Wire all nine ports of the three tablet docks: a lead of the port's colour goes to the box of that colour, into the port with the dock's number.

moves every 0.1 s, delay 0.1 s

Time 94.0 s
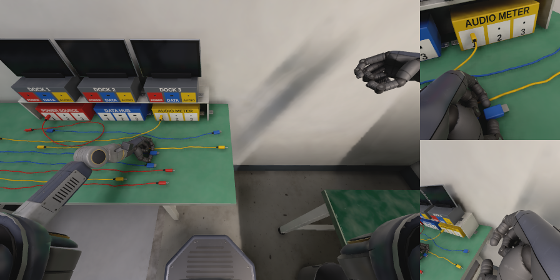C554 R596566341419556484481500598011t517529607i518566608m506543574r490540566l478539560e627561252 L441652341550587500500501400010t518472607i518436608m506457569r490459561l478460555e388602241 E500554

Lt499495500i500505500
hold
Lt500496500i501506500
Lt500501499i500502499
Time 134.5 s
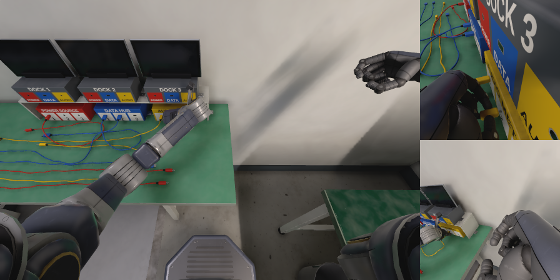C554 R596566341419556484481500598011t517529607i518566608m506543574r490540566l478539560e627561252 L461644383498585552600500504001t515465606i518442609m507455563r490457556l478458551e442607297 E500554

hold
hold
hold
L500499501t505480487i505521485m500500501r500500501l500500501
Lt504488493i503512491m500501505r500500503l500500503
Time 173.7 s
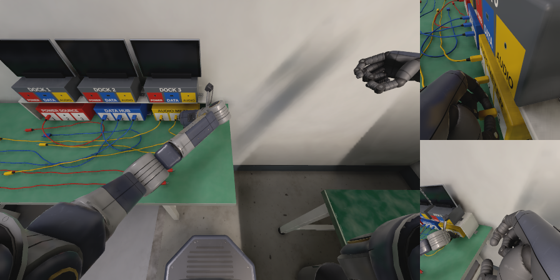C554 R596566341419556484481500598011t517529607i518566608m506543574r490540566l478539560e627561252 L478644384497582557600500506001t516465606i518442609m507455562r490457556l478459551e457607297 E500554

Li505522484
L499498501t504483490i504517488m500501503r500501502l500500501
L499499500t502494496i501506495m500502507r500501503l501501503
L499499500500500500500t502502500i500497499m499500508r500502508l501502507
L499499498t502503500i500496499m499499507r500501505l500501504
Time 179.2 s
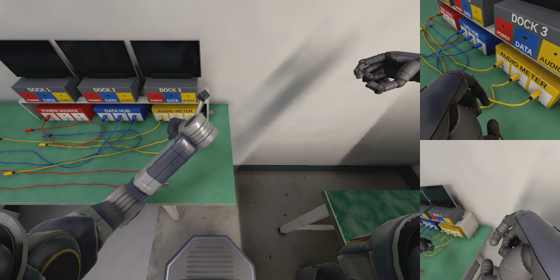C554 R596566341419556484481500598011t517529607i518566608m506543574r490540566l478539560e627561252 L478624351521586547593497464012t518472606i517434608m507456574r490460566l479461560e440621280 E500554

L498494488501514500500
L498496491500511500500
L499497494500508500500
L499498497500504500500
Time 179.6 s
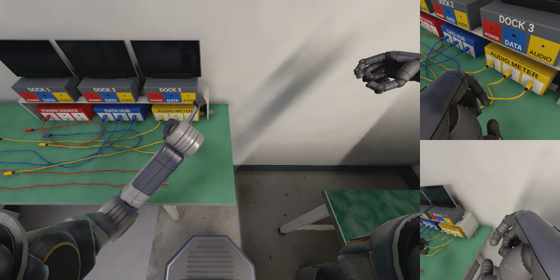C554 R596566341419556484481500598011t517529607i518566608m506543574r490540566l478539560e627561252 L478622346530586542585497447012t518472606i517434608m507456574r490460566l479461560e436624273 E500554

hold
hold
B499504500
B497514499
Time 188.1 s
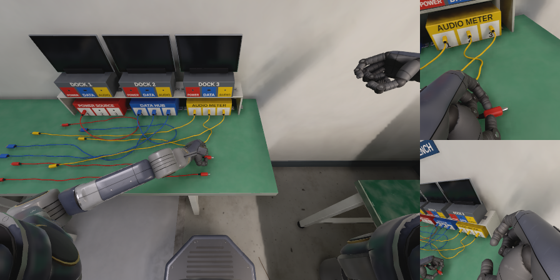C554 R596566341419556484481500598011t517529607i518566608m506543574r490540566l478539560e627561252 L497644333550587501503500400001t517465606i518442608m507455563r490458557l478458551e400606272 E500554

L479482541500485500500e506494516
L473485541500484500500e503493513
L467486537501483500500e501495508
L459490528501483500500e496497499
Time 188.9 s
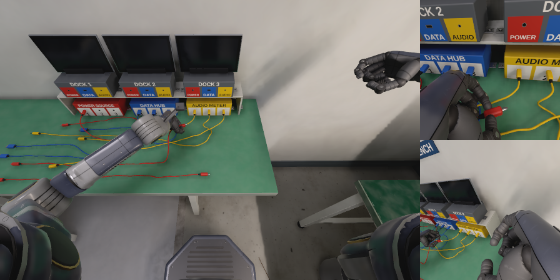C554 R596566341419556484481500598011t517529607i518566608m506543574r490540566l478539560e627561251 L471633361545586523545500411001t517465606i518442608m507455563r490458556l478458551e399603275 E500554

L448502503500487500500e490502479
L447502503500486500500e491501481
L447502503500486500500e492500483
L448502503500487501500e493499485
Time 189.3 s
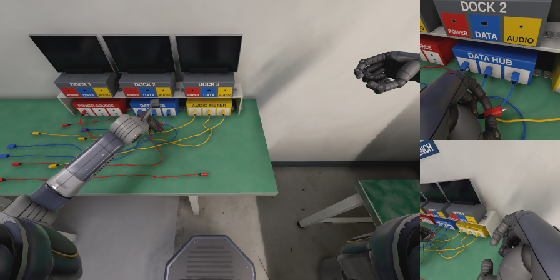C554 R597566341419556484481500598011t517529607i518566608m506543574r490540566l478539560e627561252 L448634363540586531562499422001t517465606i518442608m507455563r490458556l478458551e394604266 E500554

L448502503500487501500e494499487
L447502503500486500500e495499489
L448502503500486500500e496498492
L448502503500487500500e496497495
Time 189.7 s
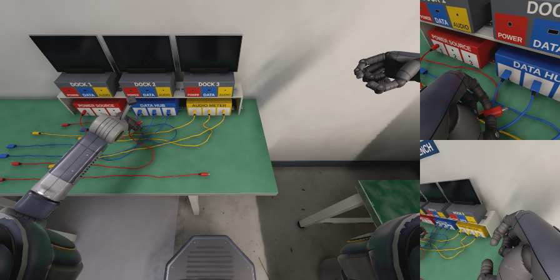C554 R596566341419556484481500598011t517529607i518566608m506543574r490540566l478539560e627561252 L422635366531587539579499438001t517465606i518442608m507455563r490458556l478458551e392603259 E500554

L448501504501487500500e496497497
L449502503501486500500e497496499
L448502503500486501500e497495502
L448502503500486501500e497494505
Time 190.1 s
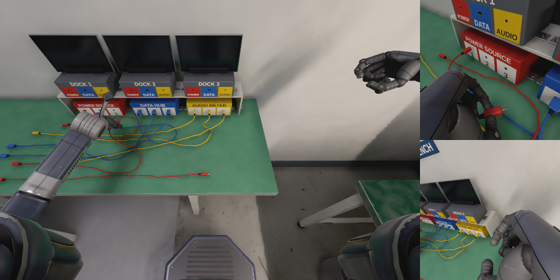C554 R597566341419556484481500598011t517529607i518566608m506543574r490540566l478539560e627561252 L399636368523586545590499456001t517465606i518442608m507455563r490458556l478458551e390602257 E500554

L450502504500486500500e498494508
L454503508500486500500e500494514
L462505512500486500500t503489494r500499499e502493521
L476507516500486500500
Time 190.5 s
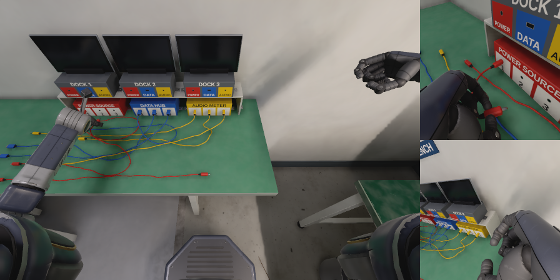C554 R597566341419556484481500598011t517529607i518566608m506543574r490540566l478539560e627561252 L377637371513587549597499476001t517465606i518442608m507455563r490458556l478458551e389599260 E500554

L488507519500487501500
L496508521500489501500
L500508521501490500500
L501507518501491500500
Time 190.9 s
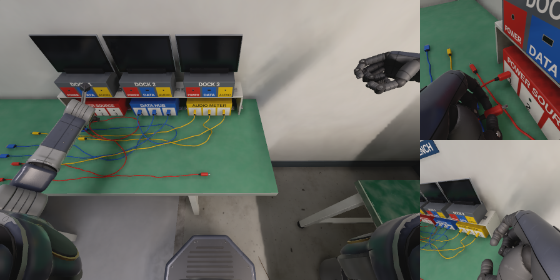C554 R597566341419556484481500598011t517529607i518566608m506543574r490540566l478539560e627561252 L370641379503587550600499494001t519465606i519443608m507455563r490457556l478458551e393597273 E500554

L501505513500492501500
L501502506
hold
hold
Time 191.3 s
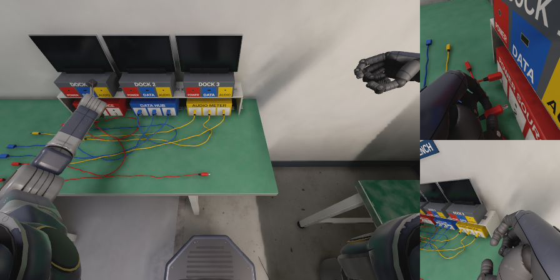C554 R597566341419556484481500598011t517529607i518566608m506543574r490540566l478539560e627561251 L370644385498587550600500505001t519465606i519443608m507455563r490457556l478458551e398595282 E500554

hold
hold
Lt500489494
hold
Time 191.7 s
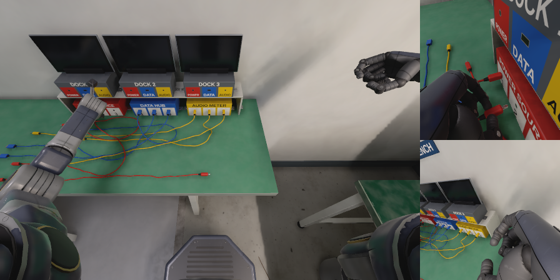C554 R597566341419556484481500598011t517529607i518566608m506543574r490540566l478539560e627561251 L370643385497586550600500505001t519465606i519443608m507455563r490457556l478458551e398595282 E500554

hold
L499499500500501500500
L499500501499503500500
L499500501499504499500
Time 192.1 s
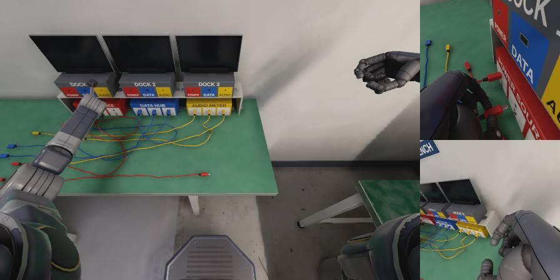C554 R597566341419556484481500598011t517529607i518566608m506543574r490540566l478539560e627561251 L370644385498587550600500504001t519465606i519443608m507455563r490457556l478458551e398595282 E500554

L499500501499504499500
L499500501499503500500
L500500501499503500500
L500500502499504500500
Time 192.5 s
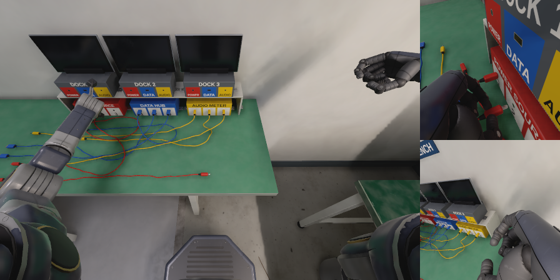C554 R597566341419556484481500598011t517529607i518566608m506543574r490540566l478539560e627561251 L370644386501588548600499499001t519465606i519443608m507455563r490457556l478458551e397594282 E500554

L499500501500504500500
L499500502500503500500
L499500503499502500500
L500499505
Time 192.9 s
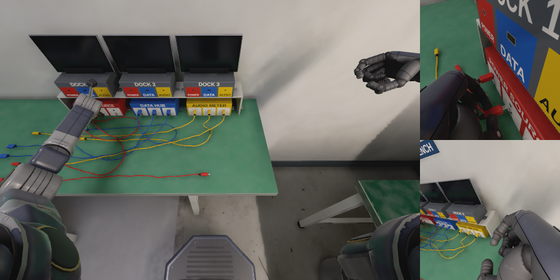C554 R597566341419556484481500598011t517529607i518566608m506543574r490540566l478539560e627561251 L369644387503588548600499494001t519465606i519443608m507455563r490457556l478458551e397594282 E500554

L500499505
hold
hold
hold
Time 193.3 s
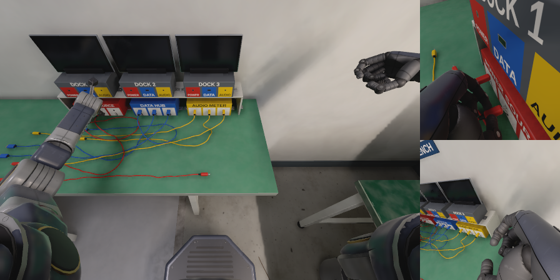C554 R597566341419556484481500598011t517529607i518566608m506543574r490540566l478539560e627561252 L369644389504588547600499493001t519465606i518443608m507455563r490457556l478458551e398593285 E500554

hold
Lt500489495i503512492
hold
Lt500487494i503513491
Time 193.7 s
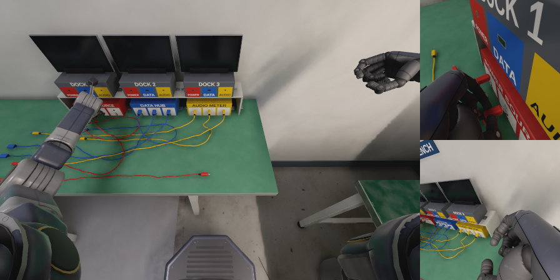C554 R597566341419556484481500598011t517529607i518566608m506543574r490540566l478539560e627561252 L369644389504588547600499493001t519465606i518443608m507455563r490457556l478458551e398593285 E500554

Lt501481489i504519486r500500501
L501499501t502479487i505520484
L501499502500499499500t502478487i505521484
L503498504500497498500
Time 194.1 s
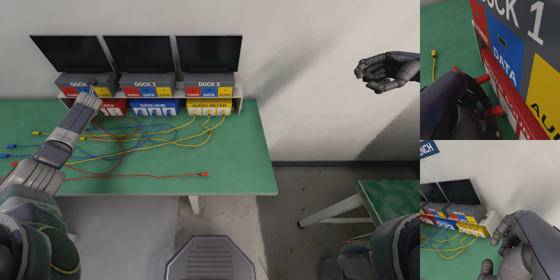C554 R597566341419556484481500598011t517529607i518566608m506543574r490540566l478539560e627561252 L369644389504588547600499493001t518465606i519443608m507455563r490457556l478458551e398593285 E500554

L503498505500496498500r500500499
L503498506501496498500
L504498508501497498500
L503498507
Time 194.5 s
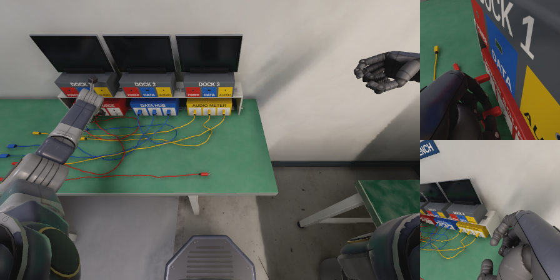C554 R597566341419556484481500598011t517529607i518566608m506543574r490540566l478539560e627561252 L370644391503588547600496500001t517465606i518443608m507455563r490457556l478458551e400592288 E500554

L503498508500500499500
L502499507
L502498506
hold
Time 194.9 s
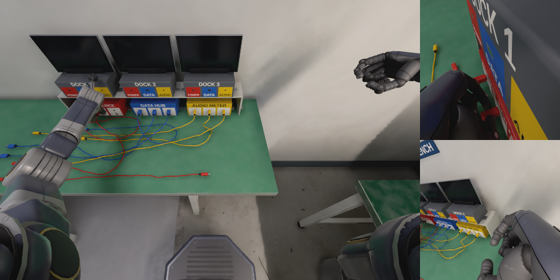C554 R597566341419556484481500598011t517529607i518566608m506543574r490540566l478539560e627561252 L370644393504588546600495501001t516465606i518442608m507455563r490457556l478458550e402590291 E500554

hold
L500500500500500500500
hold
hold
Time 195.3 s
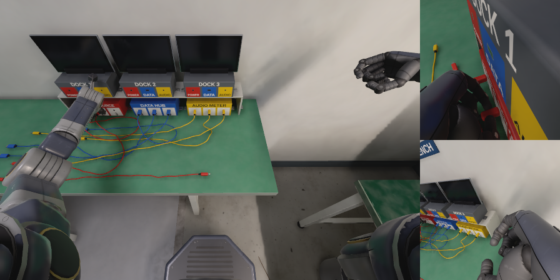C554 R597566341419556484481500598011t517529607i518566608m506543574r490540566l478539560e627561252 L370644393504588547600495501001t516465606i518443608m507455563r490457556l478458550e402590291 E500554

hold
L500500499500500500500
hold
hold
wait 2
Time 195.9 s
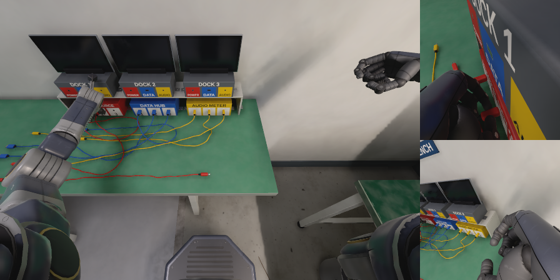C554 R597566341419556484481500598011t517529607i518566608m506543574r490540566l478539560e627561252 L369644392504589546600495502001t516465606i519443608m507455563r490457556l478458550e402590290 E500554

Lt503487493i503513492
Lt500499499i500502499
L499500499t500501500i500499500
Lt500503500i500497500
Lt500505502i500496500
Lt500504501
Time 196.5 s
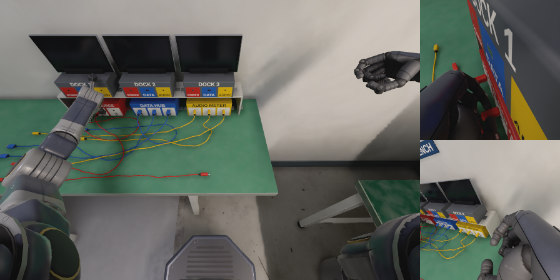C554 R596566341419556484481500598011t517529607i518566608m506543574r490540566l478539560e627561251 L369644392504589546600495501004t516467606i518441608m507455563r490457556l478458550e401590290 E500554

Lt500501500i499497500m500500501r500500501l500500501
Lt501499499m500501505r500501504l500502504
Lm500502507l501503504
Lm500502508r500502506l500501504
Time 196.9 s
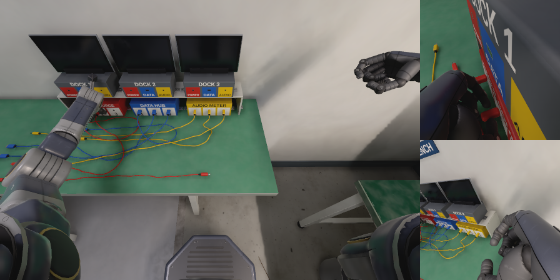C554 R597566341419556484481500598011t517529607i518566608m506543574r490540566l478539560e627561251 L369644392504589546600495501008t516470607i518437608m507456564r490458557l478459552e402590290 E500554

L501499498t501500500m500500506r500500504l501500502
L502499495501501500500m500499504r500499503l501500502
L503497491r500500502
L501494487r500500502l500500502
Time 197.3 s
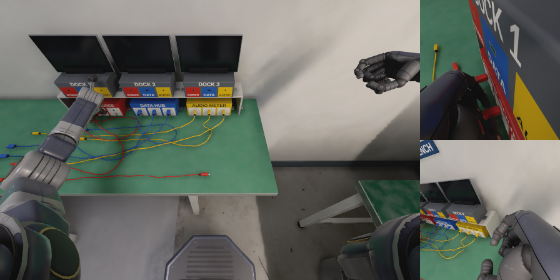C554 R597566341419556484481500598011t517529607i518566608m506543574r490540566l478539560e627561251 L370644391504588547600495501007t517469607i518437608m507457573r490458563l479460556e401591289 E500554

L500489482500502500500m500500501l500500502
L499482476500504500500r500501501
L499476471501508500500r500501501l500500502
L499475465501514500500r500501501e478506457
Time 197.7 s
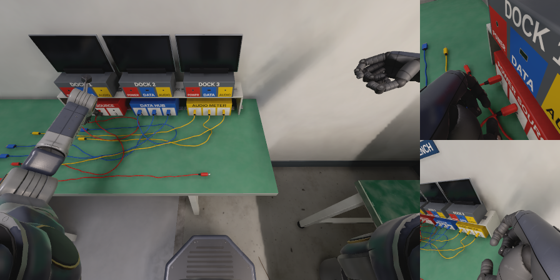C554 R597566341419556484481500598011t517529607i518566608m506543574r490540566l478539560e627561251 L370639384505588547600495498008t517469607i518437608m507457574r490459565l479461558e395594280 E500554

L503478463500518500500
L510482463500519499500
L521487467501519499500
L534493471501519500500e498509465
